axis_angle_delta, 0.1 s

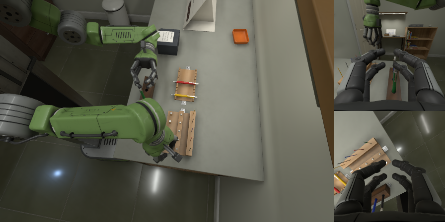R 519 -218 163, 11 -8 -99, -62 -79 0, 12, tips 18 -15 146, 18 14 147, -18 14 147, -18 -14 147. L 422 28 187, -1 -100 -1, -100 1 -2, 17, tips 19 16 147, 18 -17 147, -18 -17 147, -18 16 147. Base. Camera 561 -296 716, -7 37 -93, 100 6 -5

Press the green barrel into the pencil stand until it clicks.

right position: 0.0 0.0 0.0; gripper: 1.3; thumb: 0.0 0.0 0.0; index: 0.0 0.0 0.0; middle: 0.0 0.0 0.0; ring: 0.0 0.0 0.0
left position: 0.0 0.0 -0.9; rotation: 0.37 0.18 0.91 0.1; gripper: 1.8; thumb: 0.0 0.0 0.0; index: 0.0 0.0 0.0; middle: 0.0 0.0 0.0; ring: 0.0 0.0 0.0
base: 0.0 0.0 0.0
